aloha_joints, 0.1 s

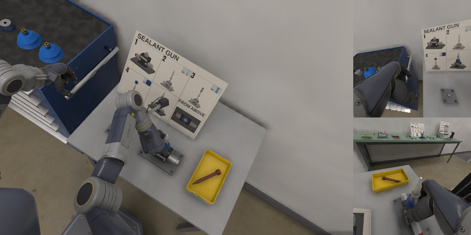R joints -60 58 59 44 -85 -110 162, 479 -40 117, 34 -33 -88, -70 -72 0, 21, tips 23 22 125, 17 71 126, 6 45 63, -10 43 56, -22 42 51. L joints 90 41 -69 121 44 -85 38, 436 324 240, 15 -31 -94, -91 -42 0, 21, tips 15 -22 124, 15 -73 125, 6 -43 74, -10 -40 66, -21 -39 59. Torso joints 711. Base. Camera 174 -118 959, 45 11 -88, 50 -85 15
[1.568, 0.720, -1.201, 2.115, 0.775, -1.480, 0.662, 0.22, 0.015, -0.022, 0.124, 0.015, -0.073, 0.125, 0.006, -0.043, 0.074, -0.010, -0.040, 0.066, -0.021, -0.039, 0.059, -1.041, 1.012, 1.021, 0.765, -1.482, -1.928, 2.821, 0.22, 0.023, 0.022, 0.125, 0.017, 0.071, 0.126, 0.006, 0.045, 0.063, -0.010, 0.043, 0.056, -0.022, 0.042, 0.051, 0.711, 0.000, 0.000, 0.000]

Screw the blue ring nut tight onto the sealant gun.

[1.568, 0.720, -1.201, 2.115, 0.775, -1.479, 0.662, 0.22, 0.015, -0.022, 0.124, 0.015, -0.072, 0.125, 0.006, -0.043, 0.074, -0.010, -0.040, 0.066, -0.021, -0.039, 0.059, -1.056, 1.011, 1.023, 0.771, -1.476, -1.931, 2.805, 0.25, 0.020, 0.019, 0.124, 0.017, 0.073, 0.125, 0.006, 0.046, 0.063, -0.010, 0.043, 0.056, -0.021, 0.042, 0.051, 0.711, 0.000, 0.000, 0.000]
